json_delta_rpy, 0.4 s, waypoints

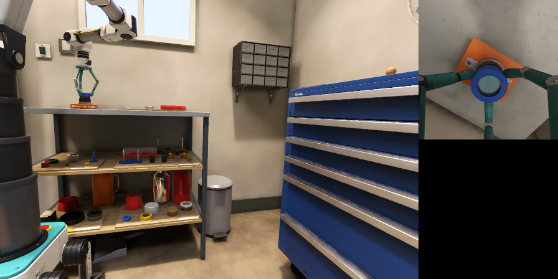R 633 -19 937, 0 0 -100, -18 98 0, 54, tips 0 -32 198, 29 18 199, -29 18 199. Base. Camera -746 -520 849, 98 -18 -13, -18 -98 3

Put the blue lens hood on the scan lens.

{"arm": {"position": {"x": -1.8, "y": 1.5, "z": -1.2}, "rotation": {"roll": 0.0, "pitch": 0.1, "yaw": -58.6}, "grip": 0.23, "thumb": {"thumb_x": 0.0, "thumb_y": 18.4, "thumb_z": -4.1}, "index": {"index_x": -27.0, "index_y": -14.5, "index_z": -8.0}, "middle": {"middle_x": 25.6, "middle_y": -13.9, "middle_z": -7.9}}}
